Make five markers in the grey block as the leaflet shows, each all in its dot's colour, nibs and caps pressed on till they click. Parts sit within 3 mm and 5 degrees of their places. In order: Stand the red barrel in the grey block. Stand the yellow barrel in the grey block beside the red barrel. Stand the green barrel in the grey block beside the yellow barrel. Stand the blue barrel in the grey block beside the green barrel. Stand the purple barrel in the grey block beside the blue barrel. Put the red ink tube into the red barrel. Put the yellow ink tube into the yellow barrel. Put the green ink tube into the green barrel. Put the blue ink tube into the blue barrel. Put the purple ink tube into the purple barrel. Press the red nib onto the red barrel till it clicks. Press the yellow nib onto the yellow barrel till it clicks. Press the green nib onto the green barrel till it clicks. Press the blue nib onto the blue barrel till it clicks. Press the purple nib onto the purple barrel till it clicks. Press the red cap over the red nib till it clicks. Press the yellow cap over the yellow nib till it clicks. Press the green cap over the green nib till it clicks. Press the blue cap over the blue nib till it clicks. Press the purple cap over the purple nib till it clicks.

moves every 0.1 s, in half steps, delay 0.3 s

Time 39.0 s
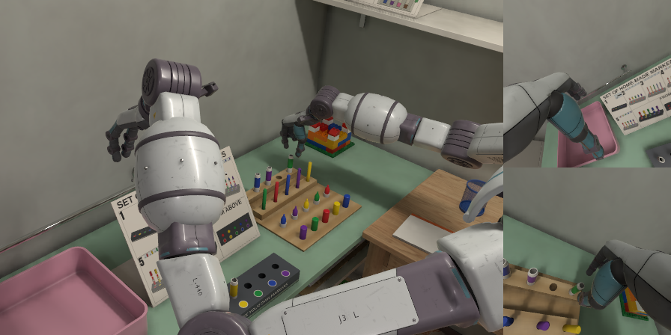C533 R547730644500600500442500582028t522525653i522591655m509554592e661674561 L453648475501600500577499436119t522514652i530370654m506370654e499657366

R500538500t500504500i500495500
R500530500i500495500
R500520500t500504500i501495500
R500512498t500504500i501495500
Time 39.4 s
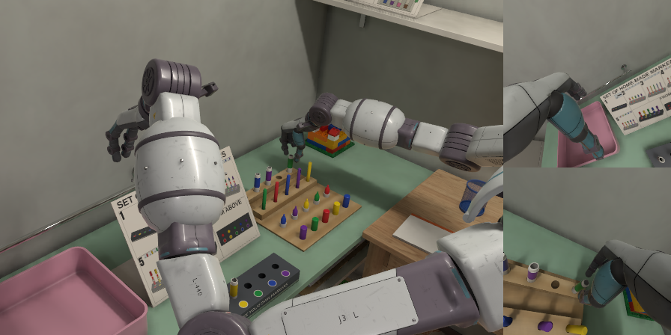C533 R547737644500600500442501582020t522529653i523586655m509554592e659676560 L453648475501600500577499436119t522514652i530370654m506370654e499657366

Rt499504500i500495500
Rt499504500i500495500
Rt499504500i500495500
Rt500505500i501495500
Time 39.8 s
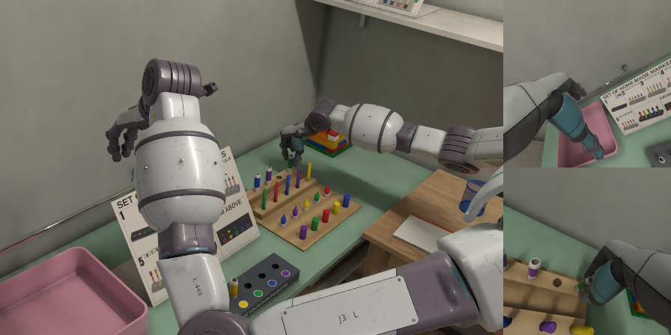C533 R547741644500600500442500582012t522534653i524579655m509554592e658677559 L453648475501600500577499436119t522514652i530370654m506370654e499657366

Rt500505500i500495500
Rt501502499i501497499
R500490500t501505498i501494497m500500498
R500478500t501509497i501491496m500499496
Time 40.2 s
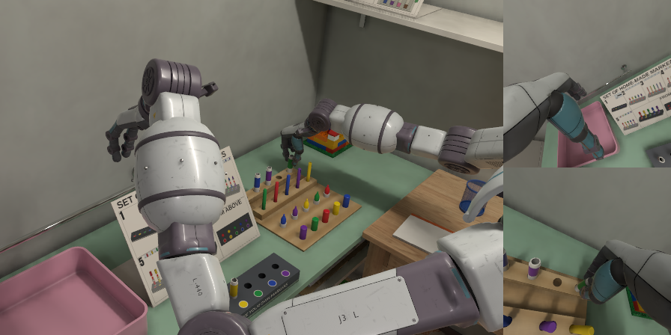C533 R547741644500600500442500582006t521538654i524575655m509554592e658677559 L453648475501600500577499436119t522514652i530370654m506370654e499657366

R500464502
R498458500i501492498m500500496
R498460500m500500496
R498468500m500500496
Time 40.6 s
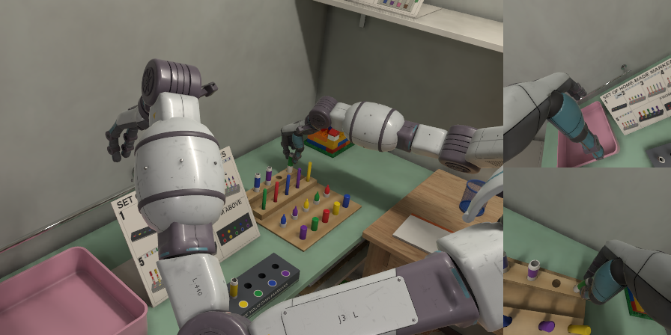C533 R547738644500600500442500582005t521538653i524573654m509554590e659677559 L453648475501600500577499436119t522514652i530370654m506370654e499657366

R500482500m500500496
hold
Rm500500496
hold
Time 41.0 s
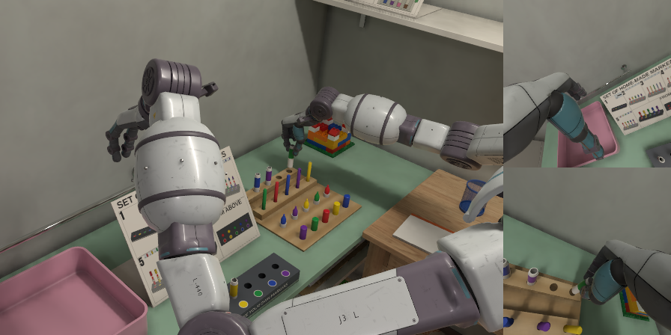C533 R547730644500600500442500582004t521539653i524574655m509554585e660675561 L453648475501600500577499436119t522514652i530370654m506370654e499657366

R500498500
R500486498m500501498
R498470494e511488509
R493452478
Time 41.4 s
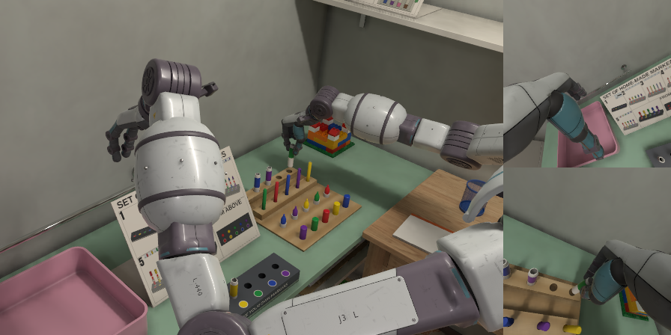C533 R547730644500600500442500582005t521539653i524574655m509554581e660674561 L453648475501600500577499436119t522514652i530370654m506370654e499657366

R489444455
R484448431500498500500
R481456417500496500500
R476468406498494500500
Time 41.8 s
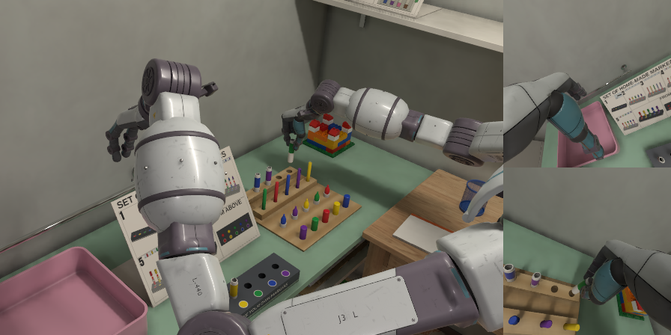C533 R546722640500600500442500582005t521539653i524574655m509555579e662673563 L453648475501600500577499436119t522514652i530370654m506370654e498657366

R474476402498494498500
R474484400498492498500e503510492
R474488400498490500500e501510492
R476492400498490500500e497514490
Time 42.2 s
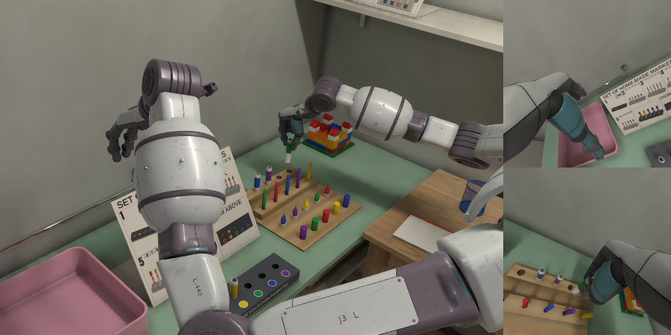C533 R541713621500600501440499580005t521539653i524574655m509555579e666674562 L453648475501600500577499436119t522514652i530370654m506370654e499657366

R476498398498490498500e493518488
R474498400498488498500e489516487
R474498400498488498500e485516487
R474502398498488500500e483518485
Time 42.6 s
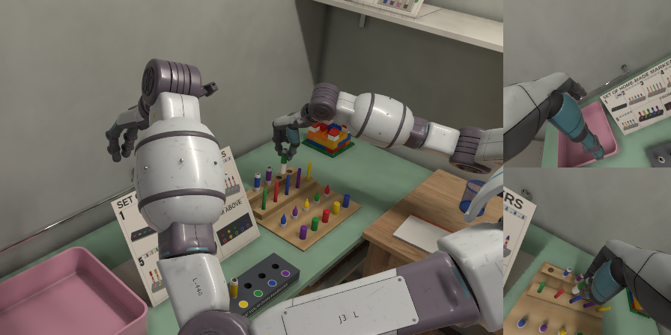C533 R536711600500600501435500576005t521539653i524574655m509555579e666677560 L453648475501600500577499436119t522514652i530370654m506370654e499657366

R476504398498486500500
R476502400500486498500
R476504400500488498500
R474506400498488500500
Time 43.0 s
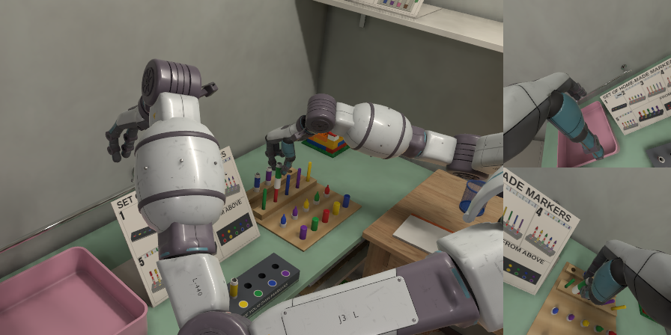C533 R530711577501600500428500569005t521539653i524574655m509555579e663681557 L453648475501600500577499436119t522514652i530370654m506370654e499657366

R474506402498488500500
R476506402500490498500e467516480
R476506400500490498500e463516478
R474504400498490500500t502508498m500501499e462518474
